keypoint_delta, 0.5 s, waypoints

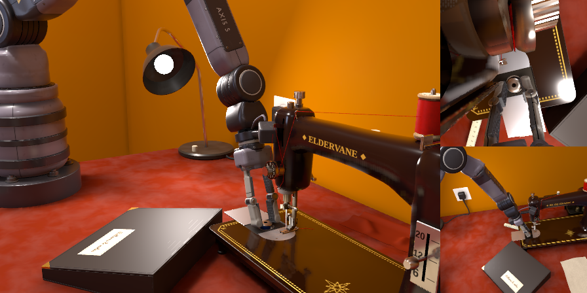R 67 286 670, 18 93 -31, -86 0 -50, 20. Camera 1093, 0 26 97, 100 0 0

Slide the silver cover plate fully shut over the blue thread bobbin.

R500498500513500508487500492
